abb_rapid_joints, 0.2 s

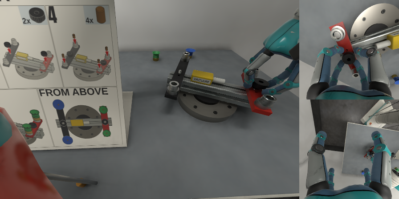R joints 95 66 -67 85 -75 105 132, 492 -309 360, 0 0 -100, 0 100 0, 126, tips 0 -73 123, 72 0 123, 0 72 123, -72 0 123. L joints 90 8 -86 63 -87 76 -162, 466 -55 97, 1 0 -100, -59 80 -1, 37, tips 0 24 123, 25 0 123, 0 -26 123, -25 0 123. Torso joints 513. Base. Head 34 46. Camera 143 45 258, 58 39 -72, 56 -83 0
T_ROB_R: MoveAbsJ [94.8,65.9,-67.3,85.1,-75.1,105.0,132.2], vmax, fine, tool0;
T_ROB_R: g_MoveTo 126.1;
T_ROB_R: Set_thumb [0.0,-72.6,123.2];
T_ROB_R: Set_index [72.4,0.0,123.3];
T_ROB_R: Set_middle [0.0,72.4,123.3];
T_ROB_R: Set_ring [-72.4,0.0,123.3];
T_ROB_L: MoveAbsJ [89.9,8.2,-86.3,62.7,-87.4,76.5,-162.1], vmax, fine, tool0;
T_ROB_L: g_MoveTo 36.7;
T_ROB_L: Set_thumb [0.0,24.3,123.2];
T_ROB_L: Set_index [25.4,0.0,123.2];
T_ROB_L: Set_middle [0.0,-25.8,123.3];
T_ROB_L: Set_ring [-24.7,0.0,122.8];
Set_torso [512.8];
Set_base [0.0,0.0,0.0];
Set_head [34.0,45.6];

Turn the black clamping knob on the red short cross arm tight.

T_ROB_R: Set_ring [-72.3,0.0,123.3];
T_ROB_L: MoveAbsJ [90.0,8.2,-86.3,62.7,-87.3,76.5,-162.1], vmax, fine, tool0;
T_ROB_L: g_MoveTo 38.4;
T_ROB_L: Set_thumb [0.0,25.9,123.2];
T_ROB_L: Set_index [26.5,0.0,123.2];
T_ROB_L: Set_middle [0.0,-26.8,123.3];
T_ROB_L: Set_ring [-25.8,0.0,123.0];
